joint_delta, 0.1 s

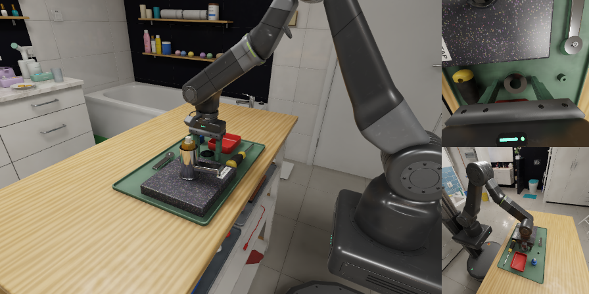R joints -2 45 83 0 53 92, 587 -47 21, 0 0 -100, 100 0 0, 69. Torso joints 424. Base. Camera 240 570 419, 38 -80 -47, -89 -45 3

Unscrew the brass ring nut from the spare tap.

R500470488500541500500 B500500500
